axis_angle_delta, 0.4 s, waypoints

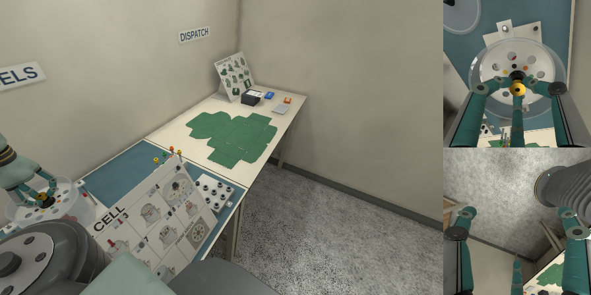R 308 -460 1300, 0 0 -100, 0 100 0, 142, tips 0 -82 147, 71 41 147, -71 41 147. L 72 677 1036, -1 0 -100, -30 96 0, 22, tips 0 19 146, 15 -9 146, -18 -9 146. Base. Head 33 40. Camera 92 47 1502, 64 41 -65, 54 -84 0

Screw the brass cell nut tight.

right position: 0.0 0.0 0.0
left position: 0.1 0.0 0.0; rotation: -0.01 0.00 -1.00 59.0; gripper: 0.7; thumb: 0.0 -1.3 -0.5; index: -1.5 1.0 -0.8; middle: 1.5 0.8 -0.8
